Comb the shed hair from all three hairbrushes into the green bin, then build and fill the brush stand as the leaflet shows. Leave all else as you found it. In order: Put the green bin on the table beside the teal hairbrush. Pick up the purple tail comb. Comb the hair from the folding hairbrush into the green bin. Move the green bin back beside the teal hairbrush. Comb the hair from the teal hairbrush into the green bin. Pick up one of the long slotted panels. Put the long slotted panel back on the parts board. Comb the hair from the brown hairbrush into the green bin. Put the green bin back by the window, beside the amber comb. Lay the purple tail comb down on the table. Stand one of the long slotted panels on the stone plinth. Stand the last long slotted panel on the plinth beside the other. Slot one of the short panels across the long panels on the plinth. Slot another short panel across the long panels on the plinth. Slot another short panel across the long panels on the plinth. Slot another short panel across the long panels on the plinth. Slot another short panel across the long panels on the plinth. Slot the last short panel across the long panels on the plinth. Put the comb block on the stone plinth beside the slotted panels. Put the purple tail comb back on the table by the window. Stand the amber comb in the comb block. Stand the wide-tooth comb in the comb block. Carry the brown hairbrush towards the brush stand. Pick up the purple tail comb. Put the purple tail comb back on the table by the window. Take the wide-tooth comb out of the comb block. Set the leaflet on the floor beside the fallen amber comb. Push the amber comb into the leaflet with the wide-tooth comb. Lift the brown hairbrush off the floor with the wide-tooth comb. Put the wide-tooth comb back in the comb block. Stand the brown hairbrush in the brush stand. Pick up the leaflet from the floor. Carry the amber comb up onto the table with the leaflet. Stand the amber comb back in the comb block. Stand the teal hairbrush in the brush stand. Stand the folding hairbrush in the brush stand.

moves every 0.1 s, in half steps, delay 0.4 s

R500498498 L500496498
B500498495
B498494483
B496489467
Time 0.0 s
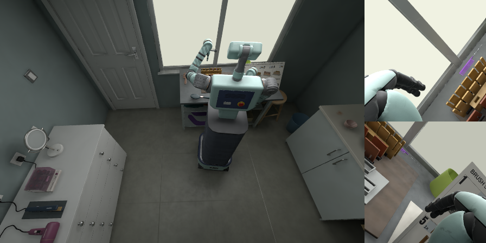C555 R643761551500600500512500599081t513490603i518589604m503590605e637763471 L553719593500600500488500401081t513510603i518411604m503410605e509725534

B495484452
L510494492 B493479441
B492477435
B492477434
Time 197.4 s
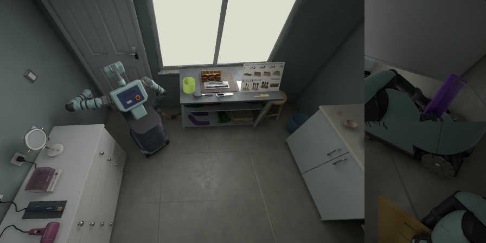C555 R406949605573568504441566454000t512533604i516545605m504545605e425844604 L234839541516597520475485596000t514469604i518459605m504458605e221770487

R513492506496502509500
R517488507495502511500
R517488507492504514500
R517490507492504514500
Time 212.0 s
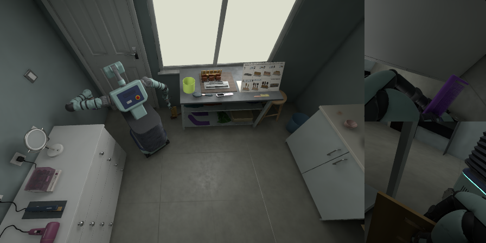C555 R442938616540591493501491400000t514534604i520546606m503546605e428835617 L234839541516597520475485596000t513469604i518459605m503458605e221770487

R511490495502486501500
R516494492502482501500
R520498492502478501500
R520498492502476501500
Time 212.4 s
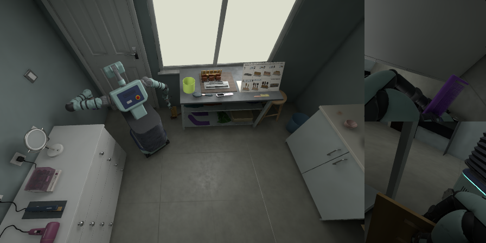C555 R443938616540591493502491400000t513534604i520546606m503546605e430834617 L235839541516597520475485596000t513469604i518459605m503458605e221770487

R521498491502474501500
R522498489502474501500
R521498491502476501500
R521498491503476500500
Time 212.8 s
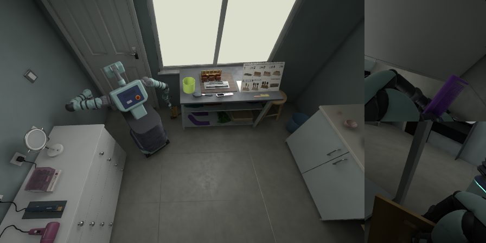C555 R446937615540592499515492401000t513534604i520546606m503546605e433832616 L235839541516597520475485596000t513469604i518459605m503458605e221770487

R520498489503476500500i497488494m501493497
R515498493502480501500
R511498495500486500500
R507496497
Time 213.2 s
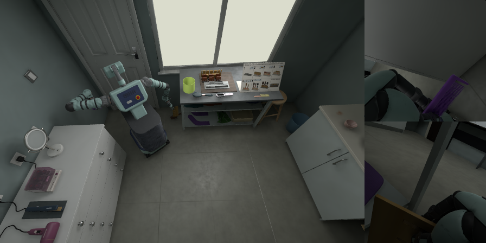C555 R450937613539592508534494406000t513534605i520546606m503546605e435830615 L235839541516597520475485596000t513469604i518459605m503458605e221770487

R504496498500498500500
hold
hold
R500498500503500500500
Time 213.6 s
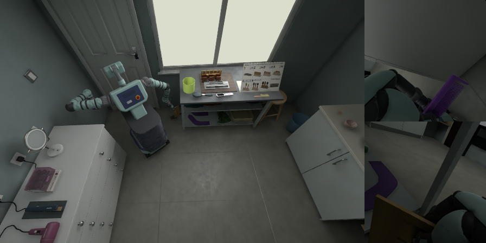C555 R454937612537592515548495412000t512534604i517546605m503547605e437829614 L235839541516597520475485596000t513469604i518459605m503458605e221770487

R498498499503502500500
R498496499504504498500
R498496499505504496500
R498498499504502498500
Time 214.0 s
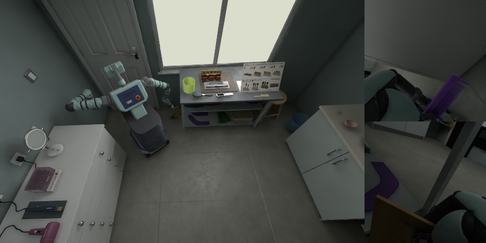C555 R454937612537592515548495413000t512534604i517546605m503547605e437829614 L235839541516597520475485596000t513469604i518459605m503458605e221770487

R498498499503502500500
hold
hold
R500498500
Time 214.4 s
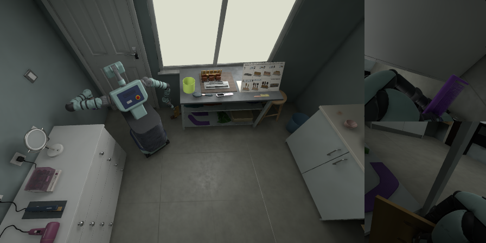C555 R454937612538591517547497412000t512534604i517546605m503547605e437829614 L235839541516597520475485596000t513469604i518459605m503458605e221770487

R499498502
R499498502501502498500
hold
R502498501t502518492
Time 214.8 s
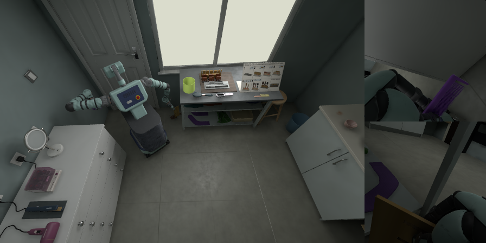C555 R454937612539591517546497411000t512534604i517546605m503547605e437829614 L235839541516597520475485596000t513469604i518459605m503458605e221770487

hold
R500498503
R499500502
R500502500
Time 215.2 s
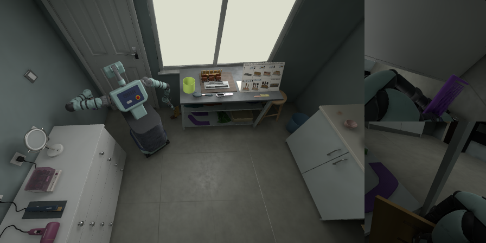C555 R454937612540590517545497411000t512534604i517546605m503547605e437829614 L235839541516597520475485596000t513469604i518459605m503458605e221770487

R501502498
R500502500
R500504500
R500506500
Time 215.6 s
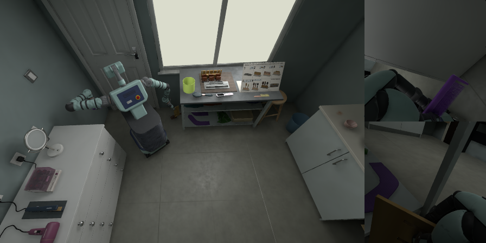C555 R454938613540590517545497411000t512534604i517546605m503547605e436830614 L235839541516597520475485596000t513469604i518459605m503458605e221770487

R500506500
R498508499
hold
R499508502
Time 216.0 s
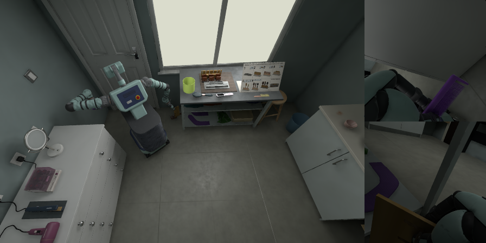C555 R454938613540590517545497411000t513534604i517546605m504546605e436831613 L234839541516597520475485596000t513469604i518459605m503458605e221770487

hold
hold
hold
R498498499
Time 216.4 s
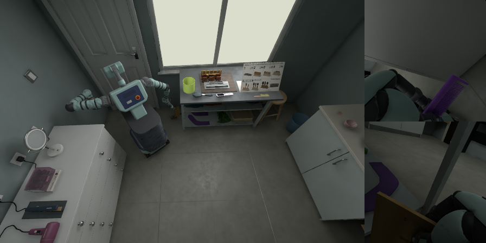C555 R454939612540590517545497411000t513534604i517546605m504546605e435831613 L234839541516597520475485596000t513469604i518459605m503458605e221770487

R498496499
R500492500
R501488498502500501500
R507488493506500502500
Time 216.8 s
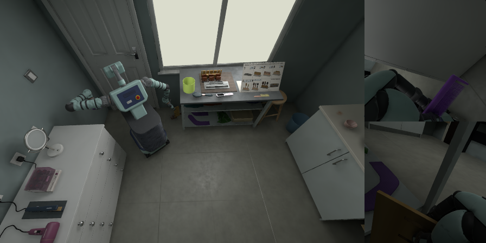C555 R454939613540590517545497411000t513535604i517545605m504546605e435832613 L234839541516597520475485596000t513469604i518459605m503458605e221770487

R510494485509498504500
R514500480514496508500
R517502476517496510500
R518502471518496513500
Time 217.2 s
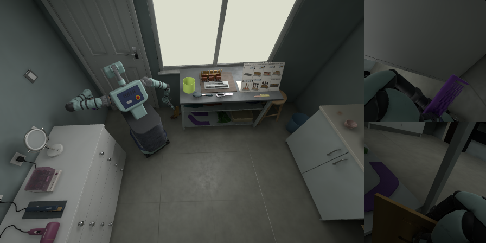C555 R454938613539590518545499411000t513534604i517546605m504546605e436830614 L235839541516597520475485596000t513469604i518459605m503458605e221770487

R518504471518496513500
R517504473519496511500
R517504473519494511500
R518504471519494511500
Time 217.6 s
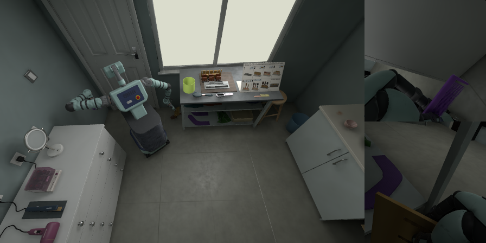C555 R457938608533590529547511412000t513534604i517546605m504546605e441827611 L235839541516597520475485596000t513469604i518459605m503458605e221770487

R518504471519496511500
R515502479514496508500
R510500485510496507500
R506498492
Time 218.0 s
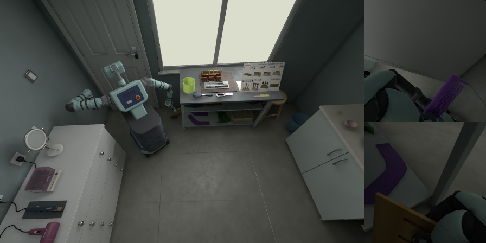C555 R460940603524587543548527417000t513534604i517546605m504546605e446825605 L235839541516597520475485596000t513469604i518459605m503458605e221770487

hold
hold
R501498498501502498500
R501500496
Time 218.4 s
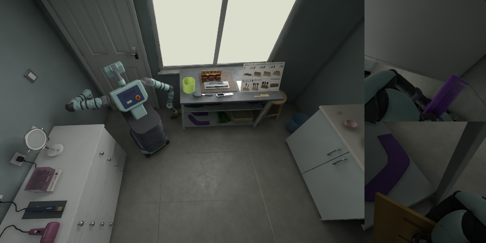C555 R463941599518584551549538421000t513534604i517546605m504546605e449825598 L235839541516597520475485596000t513469604i518459605m503458605e221770487

R502500494501502498500
R503500492502502497500
R504502491502502497500t501518493i500488496m500492496
R503502492502502497500
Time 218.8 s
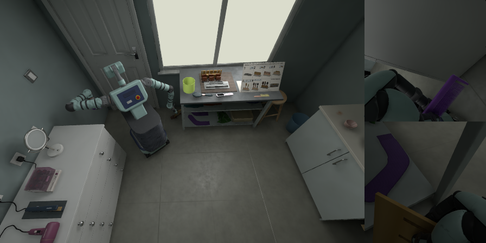C555 R463941599519584552548538421000t513534604i517546605m504546605e449825598 L235839541516597520475485596000t513469604i518459605m503458605e221770487

R503500495
R503498495501502498500
Ri498490495m501493496
hold
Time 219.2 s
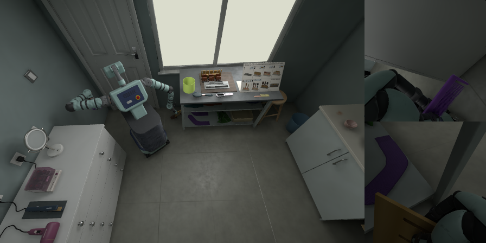C555 R464942597521583552548538421000t512533604i518545605m503546605e449826596 L235839541516597520475485596000t513469604i518459605m503458605e221770487

hold
R497498500502502501500
R496498502
R498496503500502500500
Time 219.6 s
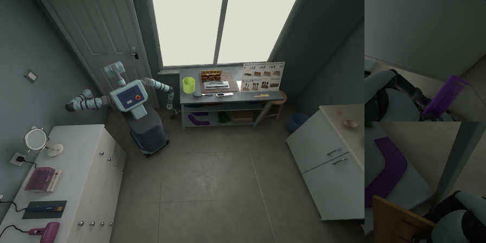C555 R464942597523582553547538421000t512533605i518545605m503546605e448826595 L235839541516597520475485596000t513469604i518459605m503458605e221770487

R497496505500502500500
R498496506500502500500
R501498506500502500500
R501500506
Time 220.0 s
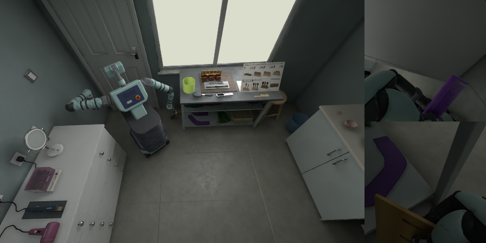C555 R464942597523582553546538420000t512533605i517545605m503546605e448826595 L235839541516597520475485596000t513469604i518459605m503458605e221770487

hold
R502500501
R502500501
R503500500
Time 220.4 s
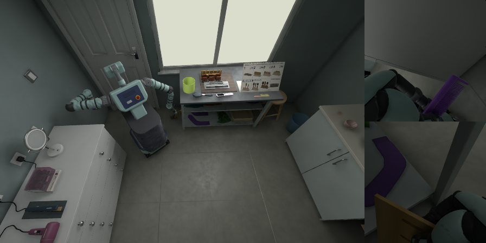C555 R464942598524582552545538419000t512533605i517545605m503546605e448826597 L235839541516597520475485596000t513469604i518459605m503458605e221770487

R502500497
R503498495
R505498493 Lt501488495i499506498m501503499
R505498493
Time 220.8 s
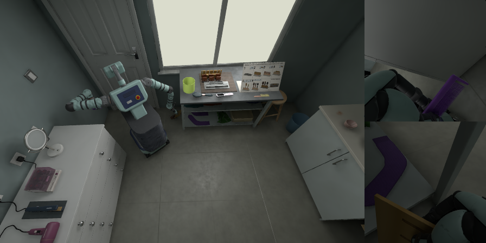C555 R464942599524582552545538419000t512533605i517545605m503546605e448827597 L235839541516597520475485596000t513469604i518459605m503458605e221770487

R502498494
hold
hold
hold
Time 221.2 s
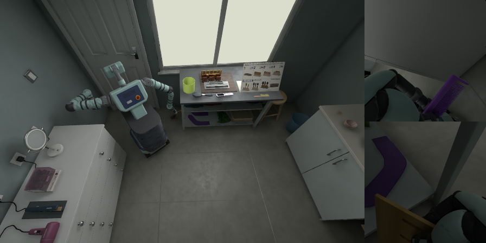C555 R465943598524582552545538419000t512533605i517545605m503546605e448827596 L235839541516597520475485596000t513469604i518458605m503457606e221770487

R500494500
R500492500501498498500
R499490502501496498500
R499488502
R498490503501496498500
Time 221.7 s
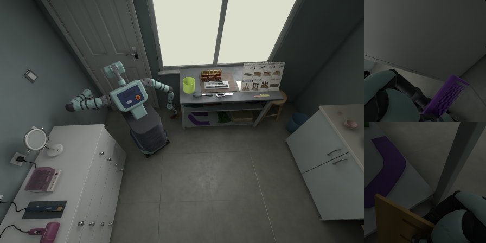C555 R465943597524582552545538419000t512533605i517545605m503546605e448827596 L235839541516597520475485596000t513469604i518459605m503457606e221770487

R497494508
R497498510
R497498510501498498500
R499498509501496498500
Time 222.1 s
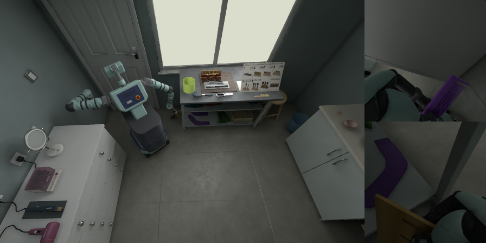C555 R464941597523582553547538420000t512533605i517545605m503546605e449826596 L235839541516597520475485596000t513469604i518459605m503457606e221770487

R498498506
R498498503
R499498502t501519492m500494498
hold
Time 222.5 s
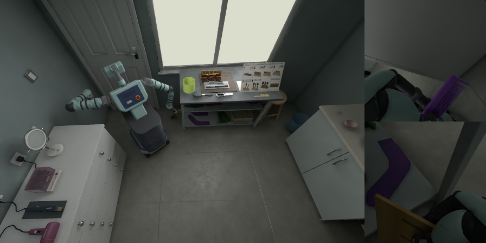C555 R464941600523581554549538421000t512533605i517545605m503546605e448826597 L235839541516597520475485596000t513469604i518459605m503457606e221770487

hold
hold
R497498498
R493498495
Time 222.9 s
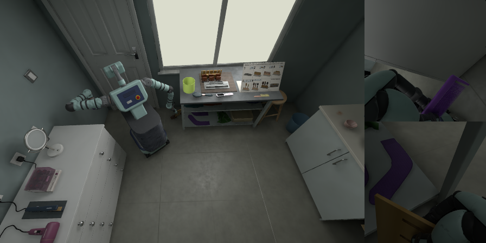C555 R463941601523581554550538422000t512533605i517545605m503546605e448826597 L235839541516597520475485596000t513469604i518459605m503457606e221770487

R493498495 Lt502488496m500505498
R495498494
R496498495
R498500499
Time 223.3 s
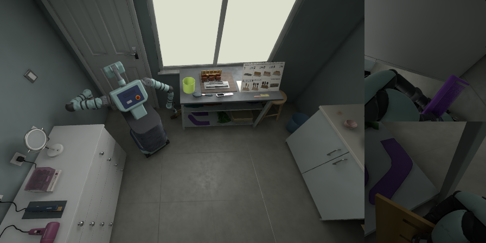C555 R463941600523581554550538422000t512533605i517545605m502546606e448826597 L235839541516597520475485596000t513469604i518459605m503457606e221770487

R501500498
R502500497
R502500494
R502500494
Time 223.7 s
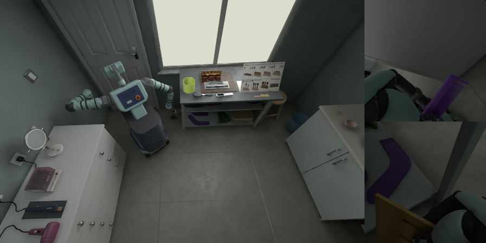C555 R462941599523581554550538422000t512533605i517545605m502546606e448826597 L235839541516597520475485596000t513469604i518459605m503458606e221770487

R503498495
R503498495
hold
hold
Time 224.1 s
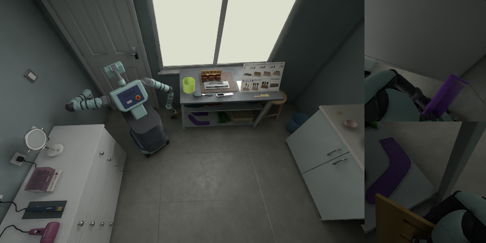C555 R462942599523581554550538422000t512533605i517545605m502546606e448827596 L235839541516597520475485596000t513469604i518459605m503458606e221770487

hold
R498496503498500499500
R495496507497500498500
R496496509495500497500
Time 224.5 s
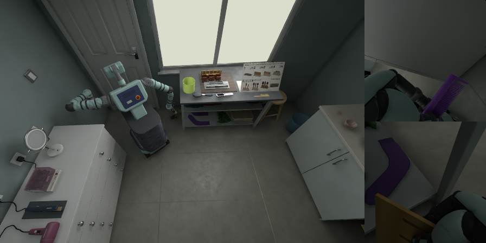C555 R463942598523581554550538422000t512533605i517545605m502546606e448827596 L235839541516597520475485596000t513469604i518459605m503458606e221770487

R496494509495500497500
R493494510494500498500
R492496511492500497500
R495496511493500495500
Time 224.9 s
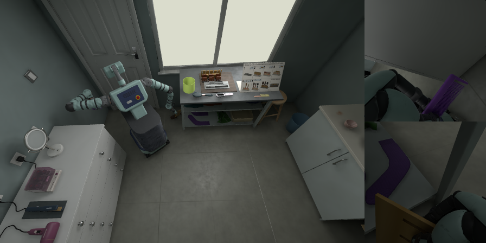C555 R462942599524582553550536421000t512533605i517545605m502546606e447827597 L235839541516597520475485596000t513469604i518459605m503458606e221770487

R495496511493500495500
R492496511493500495500
R493496510493500495500
R495496511493500495500
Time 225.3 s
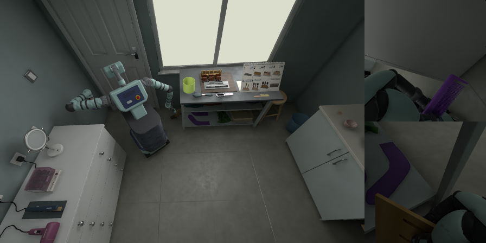C555 R461941601526584548551531420000t512533605i517545605m502546606e446827600 L235839541516597520475485596000t513469604i518459605m503458606e221770487

R496498509493500495500
R495498507495500497500
R495498507495500497500t502520491i500490496m501493496
R497498508
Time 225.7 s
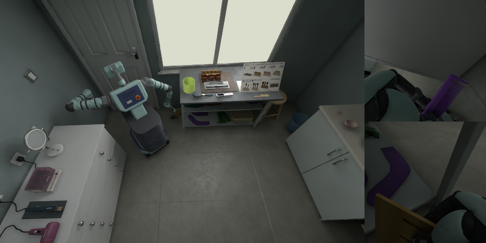C555 R459941604529585544552525418000t512533605i517546605m502546606e445828603 L235839541516597520475485596000t513469604i518459605m503458606e221770487

R497500505497500498500
hold
hold
hold
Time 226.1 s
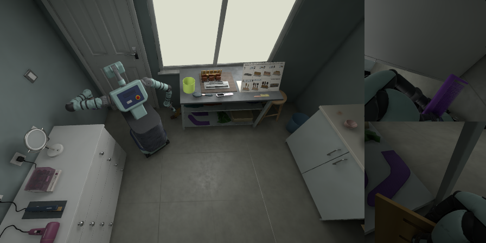C555 R458941605531586540553520417000t512534604i518546605m503546605e443829605 L235839541516597520475485596000t513469604i518459605m503458606e221770487

hold
R500500500
R501500498
R501500498
R503500495502500501500
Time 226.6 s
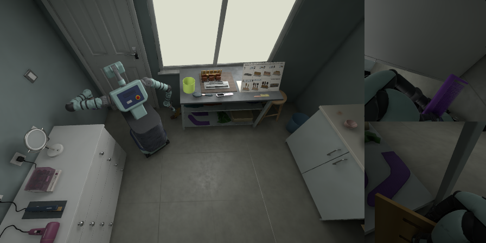C555 R458941606532586539553518417000t512534604i518546605m503546605e442829605 L235839541516597520475485596000t513469604i518459605m503458606e221770487

R506502492505500503500
R506502487507500505500
R508500486507500505500
R508500486508500506500 Lm501505497
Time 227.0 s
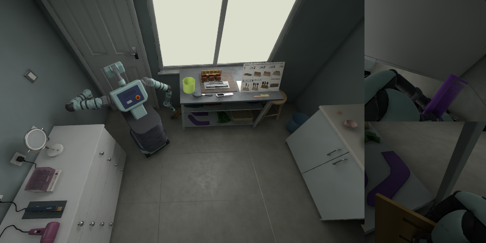C555 R458942606532586539553518417000t512534604i518546605m503546605e442830605 L235839541516597520475485596000t513469604i518459605m503458606e221770487

R508502486509500504500
R508502486509500504500
R508502486507500505500
R508502486507500505500
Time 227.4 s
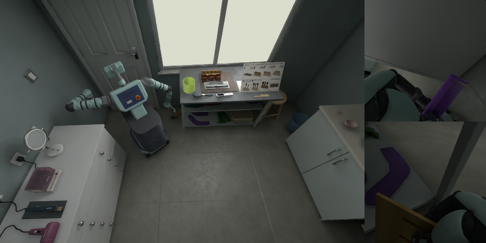C555 R460943603529585543552524418000t512534604i518546605m503546605e443829603 L235839541516597520475485596000t513469604i518459605m503458606e221770487

R508502486508500506500
R509502487508500506500
R508500489509500504500
R506500487508500503500
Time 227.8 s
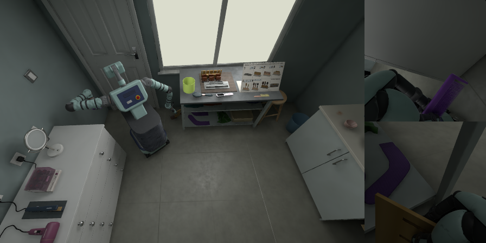C555 R461944600526584548551530420000t512534604i518546605m503546605e444829600 L235839541516597520475485596000t513469604i518459605m504458605e221770487

R506502487507500505500
R505502489508500506500
R505502489509500504500
R506500492508500503500
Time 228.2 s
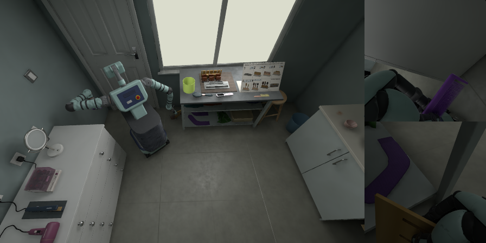C555 R463944598523581553550537422000t512534604i518546605m503546605e446829596 L235839541516597520475485596000t513469604i518459605m504458605e221770487

R505498493505500503500
R503494495
R501490498
R500486500
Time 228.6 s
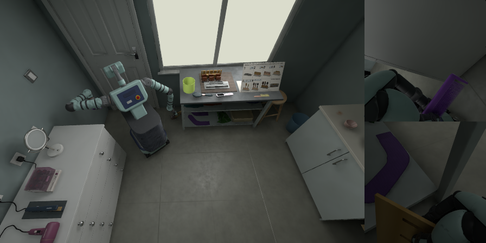C555 R464945596521579558549543424000t512534604i518546605m503546605e446830592 L235839541516597520475485596000t513469604i518459605m504458605e221770487

R500484500
R500482500
R500482500
R501482498
